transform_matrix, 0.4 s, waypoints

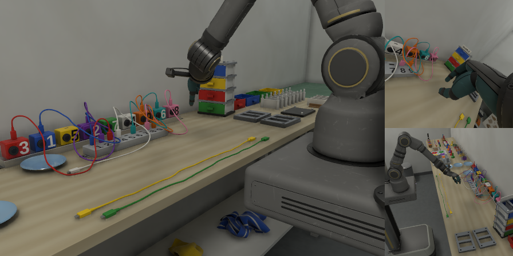R 526 -109 147, 33 -19 -92, 52 -78 35, 10, tips 13 23 104, 13 56 105, 5 36 62. Base. Camera -90 646 326, 61 -75 -26, -77 -63 0
matrix: 0.787 0.521 0.330 0.526 0.597 -0.778 -0.195 -0.109 0.156 0.350 -0.924 0.147; gripper: 0.010; thumb: 0.013 0.023 0.104; index: 0.013 0.056 0.105; middle: 0.005 0.036 0.062
base: 0.000 0.000 0.000

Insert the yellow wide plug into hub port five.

matrix: 0.547 0.826 0.134 0.473 0.779 -0.445 -0.442 -0.175 -0.306 0.347 -0.887 0.124; gripper: 0.011; middle: 0.006 0.036 0.062
